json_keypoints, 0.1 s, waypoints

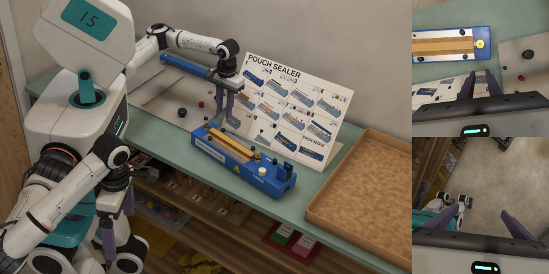R 261 -340 265, 0 0 -100, 0 -100 0, 128. L 404 414 102, 1 0 -100, -88 48 -1, 31. Base. Camera 581 -1134 1250, -12 77 -63, 98 18 3
{"right": {"points": [260.7, -340.0, 384.9, 260.6, -265.8, 265.0, 260.5, -413.8, 264.8]}, "left": {"points": [403.2, 413.9, 221.5, 381.6, 425.8, 101.4, 426.2, 401.5, 101.6]}, "base": [0.0, 0.0, 0.000]}

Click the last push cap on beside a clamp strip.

{"right": {"points": [260.5, -339.9, 385.0, 260.5, -265.9, 265.0, 260.5, -413.9, 265.0]}, "left": {"points": [382.9, 432.5, 211.5, 360.4, 444.9, 91.5, 404.8, 420.3, 91.4]}, "base": [0.0, 0.1, 0.000]}
